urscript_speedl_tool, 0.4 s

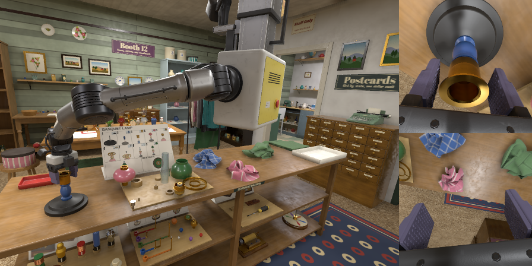R 187 -63 1402, 0 100 0, 58 0 81, 94. L -536 392 753, 0 100 0, 40 0 92, 63. Base. Camera 524, 1 23 97, 100 -6 0

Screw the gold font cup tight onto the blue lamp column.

speedl(in_tool([0.000, 0.000, 0.000, 0.00, 0.00, 0.00]), a=5) # right
rq_move(0) # right
speedl(in_tool([0.000, -0.002, -0.005, 0.00, 0.00, -1.00]), a=5) # left
rq_move(85) # left
set_base([0.000, 0.000, 0.000])
